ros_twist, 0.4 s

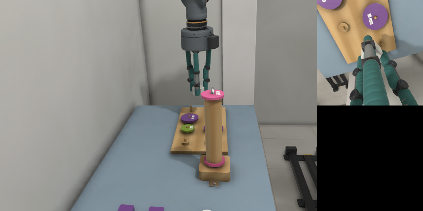R 635 -215 113, 2 -1 -100, 88 47 1, 34. Base. Camera 529 751 476, 23 -89 -39, -97 -21 -9

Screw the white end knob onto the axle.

twist: {linear: {x: -0.041, y: 0.197, z: 0.135}, angular: {x: 0.00, y: 0.01, z: 0.13}}
gripper: {position: 0.024}
cmd_vel: {linear: {x: 0.000, y: 0.000}, angular: {z: 0.000}}
